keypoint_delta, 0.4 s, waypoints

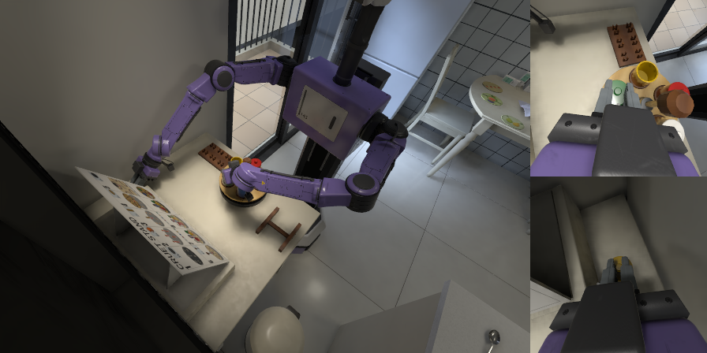R -403 855 554, -53 71 -46, -66 0 75, 12. L -39 758 596, -32 71 63, 90 0 44, 24. Base. Camera 885, 11 79 61, 99 -14 0

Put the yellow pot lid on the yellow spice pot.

R542449555521499489531499464 L505432474 B500500500
